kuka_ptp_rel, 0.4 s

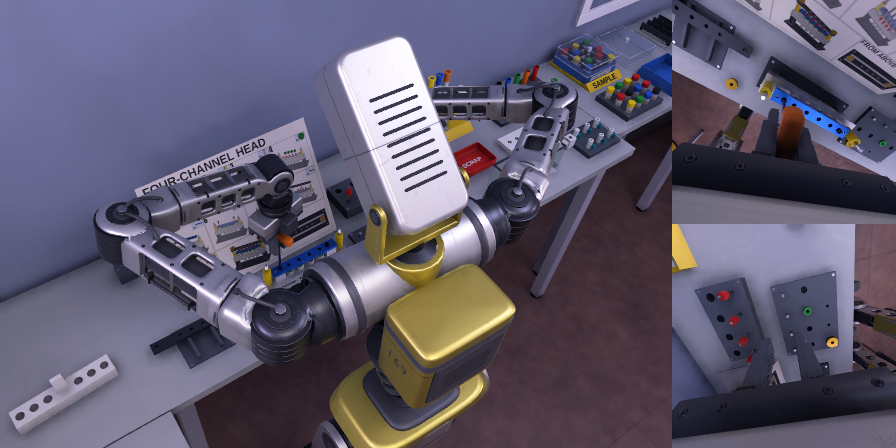R joints 98 64 -108 111 -90 79 -45, 407 -288 173, 0 0 -100, -100 -3 0, 27. L joints 96 30 -101 118 91 -81 -73, 349 71 193, 0 0 -100, 33 -94 0, 15. Torso joints 469. Base. Camera -383 428 1216, 54 -37 -76, -53 -84 3

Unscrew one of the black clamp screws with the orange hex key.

R: PTP_REL {A1 0.52, A2 0.08, A3 0.29, A4 0.10, A5 0.46, A6 0.65, A7 -0.05}
L: PTP_REL {A1 1.22, A2 0.23, A3 -0.32, A4 0.73, A5 0.72, A6 0.26, A7 51.02}
L: GRIP(0.0)
SET_torso({t1 -4.8})
